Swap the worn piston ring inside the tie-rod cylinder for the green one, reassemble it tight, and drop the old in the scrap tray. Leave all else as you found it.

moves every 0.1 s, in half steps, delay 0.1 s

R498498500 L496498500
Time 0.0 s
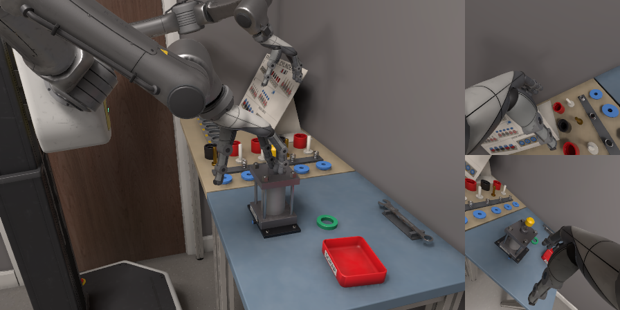C524 R503574397500600500592500540104t509490633i525612635m507613635r489613631e414478356 L537560524500600500408500460104t509510633i525388635m506387635r489387631e458514582

B498498499
B493491496
B485482493
B478474490
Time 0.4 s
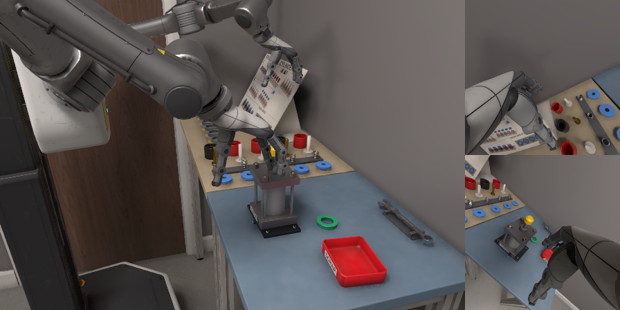C524 R502574394500600499592501539104t509490633i525612635m507613635r489613631e413478353 L537560521500600500408500461104t509510633i525388635m506387635r489387631e458514579

B472467487
B466461484
B461456481
R496498502 B459452480
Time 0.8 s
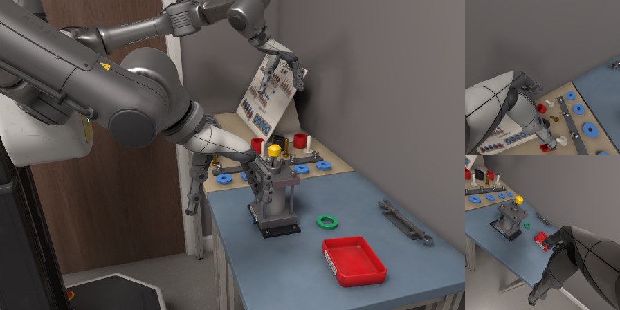C524 R492574368500600500594500535104t509490633i525612635m507613635r489613631e402478335 L532560494500600500406500465104t509510633i525388635m506387635r489387631e456514559

L498498502 B457450479
B456450479
L496498502 B458452480
B461454481
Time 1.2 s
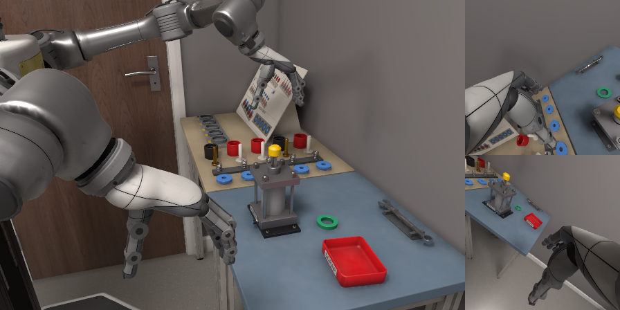C524 R476574334500600500596500529104t509490633i525612635m507613635r489613631e385478307 L524560457500600500404500471104t509510633i525388635m506387635r489387631e452514527

B464458483
B469464485
B476471488
B483480491
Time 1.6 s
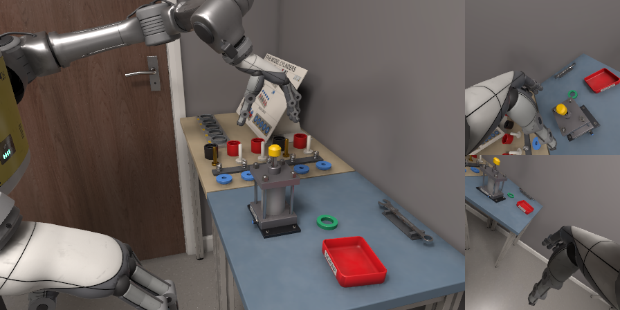C524 R462574308500600500597500525104t509490633i525612635m507613635r489613631e369478284 L516559428500600501403500475104t509510633i525388635m506387635r489387631e447514500

B490488495
hold
hold
hold
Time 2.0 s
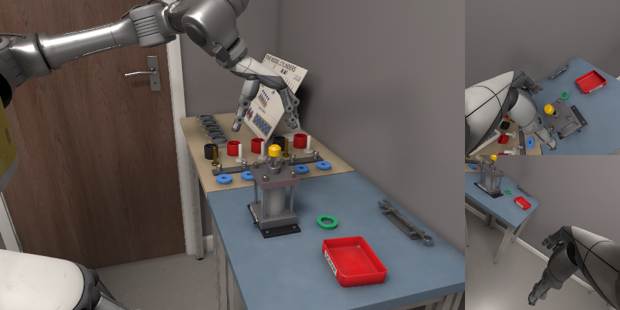C524 R458574302500600500597500523104t509490633i525612635m507613635r489613631e364478277 L514560421500600500403500477104t509510633i525388635m506387635r489387631e445514492

hold
hold
hold
L496500500498500500500
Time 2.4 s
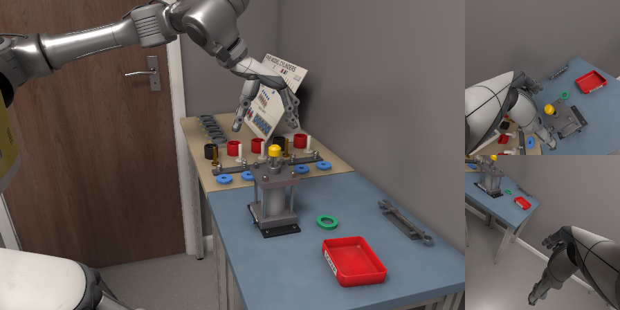C524 R458574302500600500597500523104t509490633i525612635m507613635r489613631e363478277 L514559421500600500403500477104t509510633i525388635m506387635r489387631e446514492

R498498504 L494504494492502502500
L489508485484504505500e500510506
L485508475478504505500e498506508
L478508465472504507500e499508510
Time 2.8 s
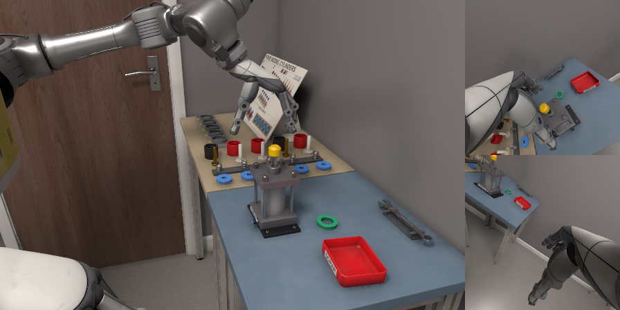C524 R458574302500600500597500523104t509490633i525612635m507613635r489613631e364478277 L513561418497600493402496479104t509510633i525388635m506387635r489387631e446515493

L472506457464506510500e499514514
L468502452459504512500e497516518
L463498446451502514500e497522520
L461488440443500519500e495526524
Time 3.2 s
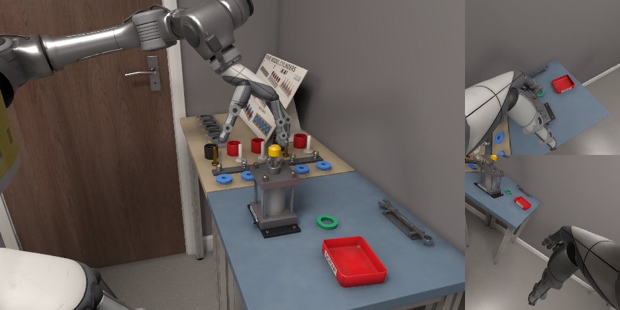C524 R458574302500600500597500523104t509490633i525612635m507613635r489613631e364478277 L507562407489594467403483484104t509510633i525388635m506387635r489387631e445517496

L459474440435498521500e493528528
L459458442429494526500e490532535
L463442450421488530500e488532537
L474426461418482536500e486536539
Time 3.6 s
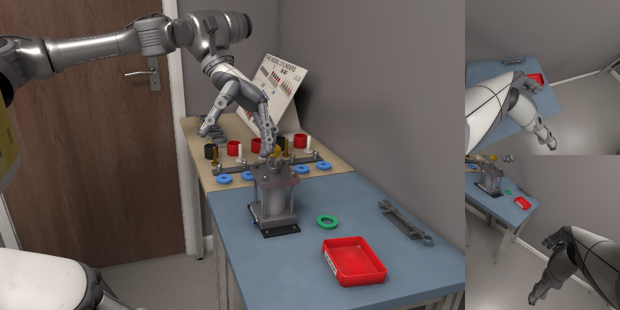C524 R458574302500600500597500523104t509490633i525612635m507613635r489613631e364478277 L498555392477565427408461495104t509510633i525388635m506387635r489387631e443522502

L491412478414476540500e484536539
L510402500408468545500e482538539
L533400528406460551500e478544541
L557404559405454559500e478546543
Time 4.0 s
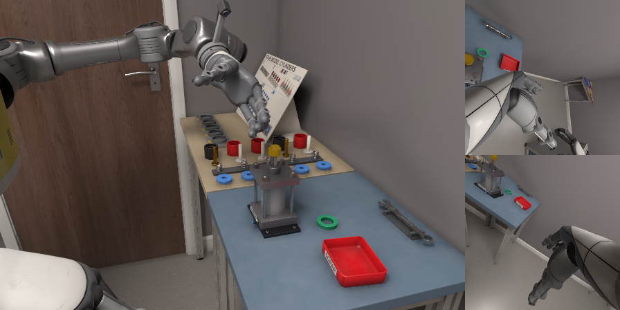C524 R458574302500600500597500523104t509490633i525612635m507613635r489613631e363478277 L498533387485502401424436510104t509510633i525388635m506387635r489387631e440528511

L577418590401448569500e474544543
L586438612398444583500
L576460612399448593500
L551474594400460591500e485514521
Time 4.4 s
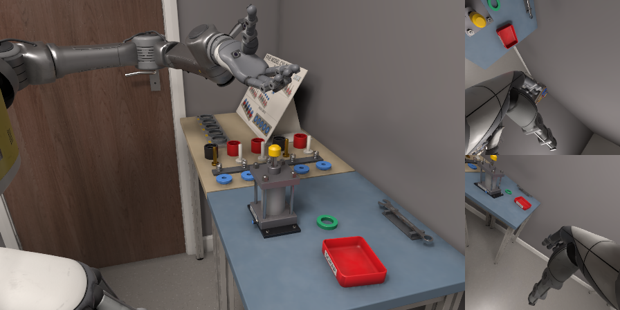C524 R458574302500600500597500523104t509490633i525612635m507613635r489613631e363478277 L517515408539443428457419540104t509510633i525388635m506387635r489387631e434534520

L532488575404470587500e487504517
L519500563406476583500e491500512
L513512559408478581500e491500512
L505522556408476579500e491496512
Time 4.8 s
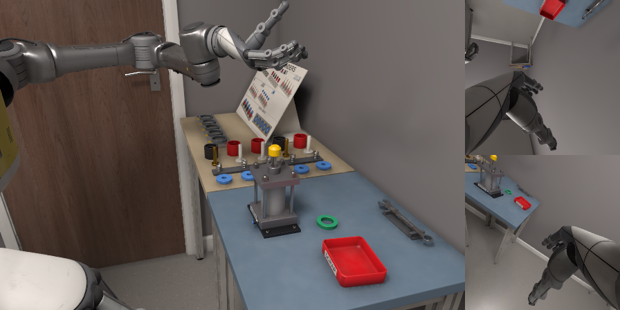C524 R458574302500600500597500523104t509490633i525612635m507613635r489613631e364478276 L527514425586453482490448585104t509510633i525388635m506387635r489387631e431535524

L497534550408476577500e491496512
Re504498500 L490540547408474573500e491494512
L484542541409472569500e491494512
Re508498500 L478550535413470566500e491494510
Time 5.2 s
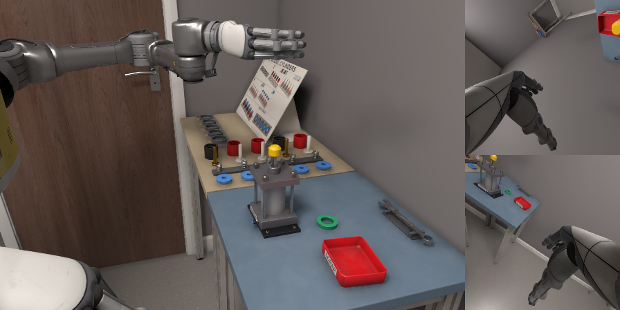C524 R458574302500600500597500523104t509490633i525612635m507613635r489613631e364478277 L527524437599508514485509599104t509510633i525388635m506387635r489387631e428534528

L471550529415466564500e490490508
L465550526417464560500e491494510
Re504498500 L461546524423462556500e491492510
L459544524428458552500e491488510
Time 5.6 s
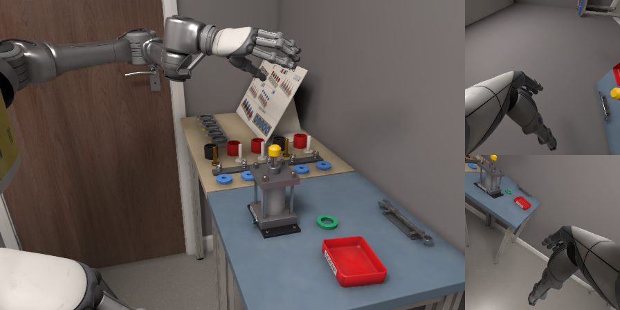C524 R458574302500600500597500523104t509490633i525612635m507613635r489613631e364478277 L520538443578562514448550570104t509510633i525388635m506387635r489387631e426533530

L459542520432456547500e492490508
L459540518438456543500e492490508
L459536520444456539500e492494506
L459534520450454535500e494494504
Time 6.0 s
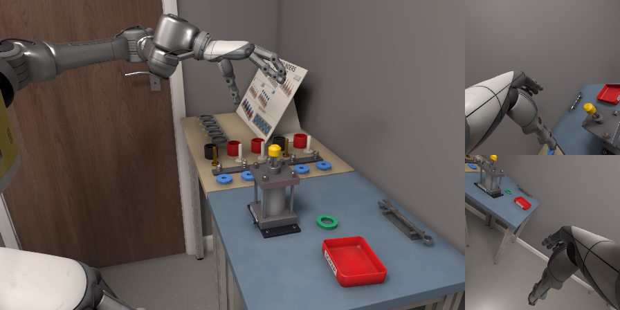C524 R458574302500600500597500523104t509490633i525612635m507613635r489613631e364478277 L510548447549587496415549521104t509510633i525388635m506387635r489387631e423531533

L459532520454454532500e494492504
L461528518459458528500e492492508
L463524520465460526500e494494504
L467524520471462521500e496492500
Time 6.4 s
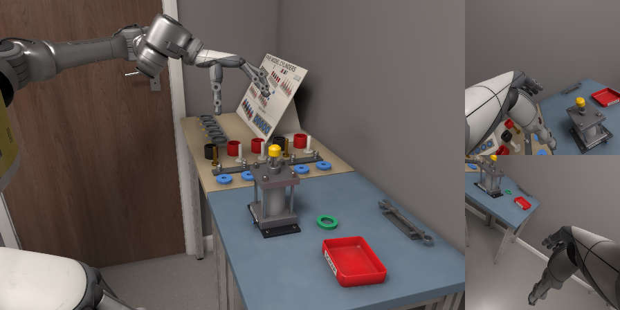C524 R458574302500600500597500523104t509490633i525612635m507613635r489613631e364477277 L501556451533592479407528478104t509510633i525388635m506387635r489387631e421530535

L469520518477464517500e496492504
L471516515481468515500e498496502
L475512515483472513500e496494504
L479512515487476511500
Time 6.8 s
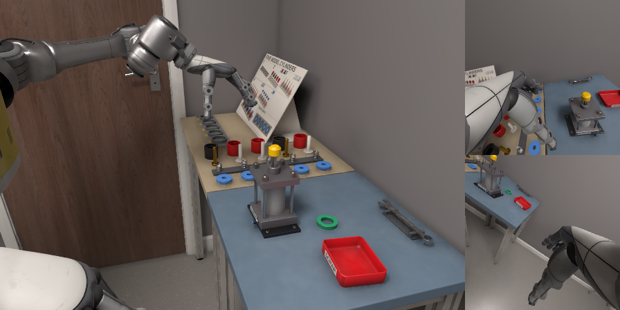C524 R458574302500600500597500523104t509490633i525612635m507613635r489613631e364478277 L495560454528591470414510450104t509510633i525388635m506387635r489387631e420529536

L483508513490480508500
L485506511494484506500
L488504507496490504500
Le500494500
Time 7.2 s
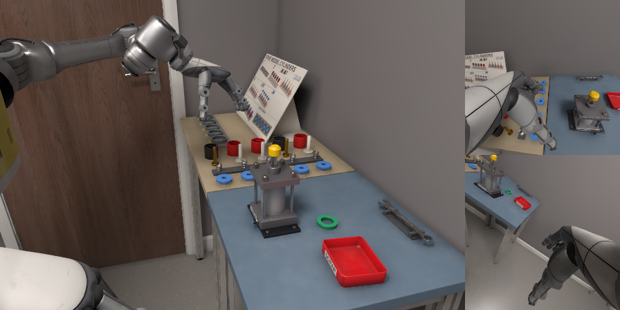C524 R458574302500600500597500523104t509490633i525612635m507613635r489613631e364478277 L492562456527591467421501438104t509510633i525388635m506387635r489387631e419529537

L496500502500498502500
hold
hold
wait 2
L496496502
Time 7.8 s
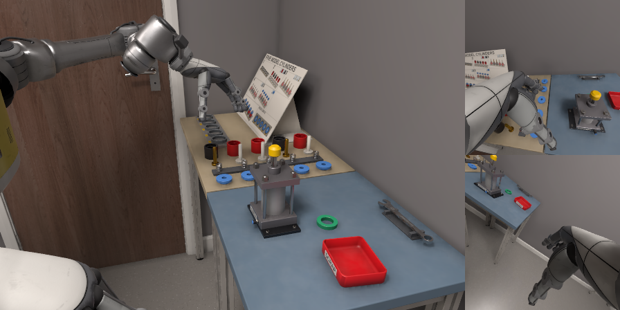C524 R458574302500600500597500523104t509490633i525612635m507613635r489613631e364478277 L491563456526591467422500437104t509510633i525388635m506387635r489387631e419528537

hold
L496496502
hold
hold
hold
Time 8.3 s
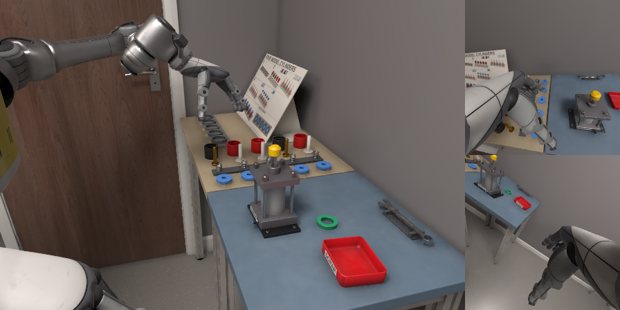C524 R458574302500600500597500523104t509490633i525612635m507613635r489613631e364478277 L491562456526591467422500437104t509510633i525388635m506387635r489387631e419528537

R500498502
R508494510502498496500
R525490521506496492500
R544484534511494487500
R560478545515492483500e537532472
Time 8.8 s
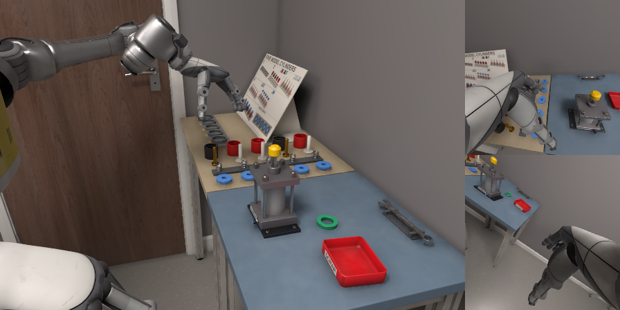C524 R461573304502600502597497525104t509490633i525612635m507613635r489613631e366479275 L491562457526591467422500437104t509510633i525388635m506387635r489387631e419528537

R575470556519490477500e547538470
R587460566521490473500e558546465
R598450573523492471500e572554462
R606444581526494469500e582560466
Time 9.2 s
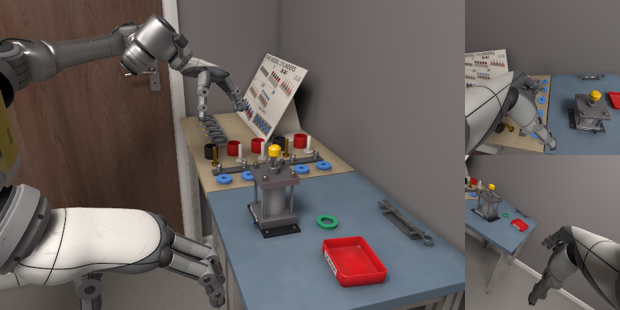C524 R478567316517597516593479530104t509490633i525612635m507613635r489613631e375487269 L491562456526591468422500437104t509510633i525388635m506387635r489387631e419528537

R612438586528496469500
R613436588527498471500
R611432595525502473500
R607438599525504479500e624576502
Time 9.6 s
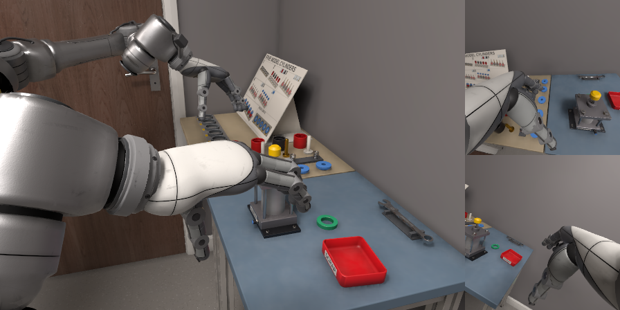C524 R503554334535587535585455527104t509490633i525612635m507613635r489613631e394499263 L491562456526591468422500437104t509510633i525388635m506387635r489387631e419528537

R597448603521506487500e631574517
R588452618516504493500e638566535
R572470627512502501500e637560551
R555486633506498510500e631554566
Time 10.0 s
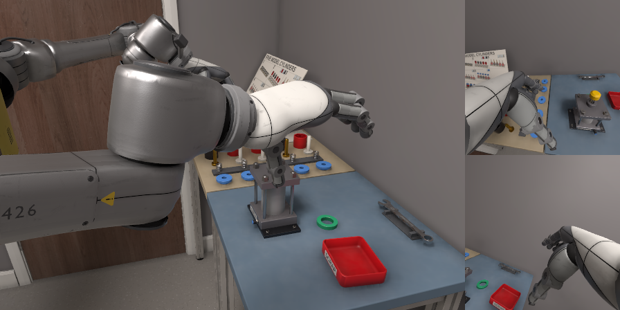C524 R525543357543577547581445518104t509490633i525612635m506613635r489613631e421514266 L491562456526591468422500437104t509510633i525388635m506387635r489387631e419528537

R537496638499494514500e626548580
R521504639489492517500e617538588
R513512632479490517500e609530601
R504518618469488516500e595518605
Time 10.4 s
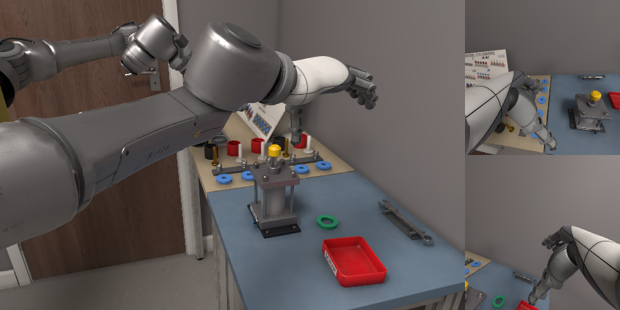C524 R535542386532582548586454521104t509490633i525612635m506613635r489613631e447523282 L491562457526591468422500437104t509510633i525388635m506387635r489387631e419528537

R493520606463484514500e584514608
R481518597461480514500e569506605
R468516590463478514500e557500601
R460514580465476512500e547498598
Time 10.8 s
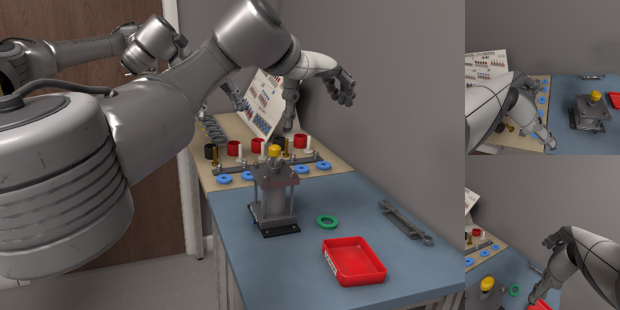C524 R534548408516594529587473541104t509490633i525612635m506613635r489613631e465525304 L491562457526591468422500437104t509510633i525388635m506387635r489387631e419528537

R455510566469476512500e536500586
R457506554475476511500e525498569
R462504542478480509500e519494559
R471502529484486505500e512496541
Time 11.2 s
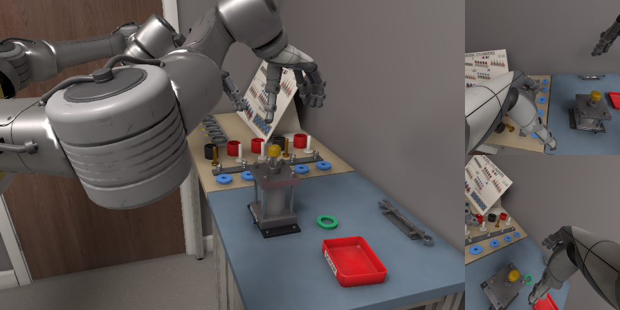C524 R525551422503600508579493561104t509490633i525612635m506613635r489613631e473524321 L491562457526591467422500437104t509510633i525388635m506387635r489387631e419528537

R481500517492492502500e507502526
R490498504496496502500e505502516
Re502504508
hold
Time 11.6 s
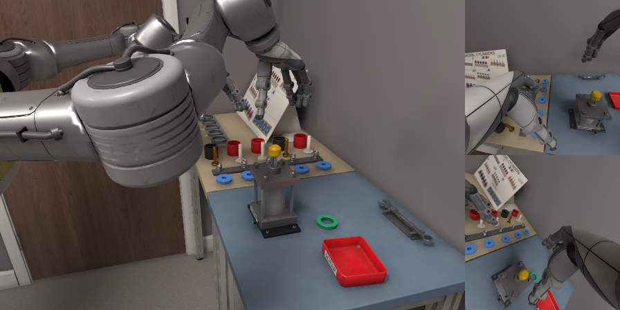C524 R521551426500600500575500567104t509490633i525612635m506613635r489613631e475524327 L491562457526591467422500437104t509510633i525388635m506387635r489387631e419528537

hold
hold
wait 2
R496498498
hold
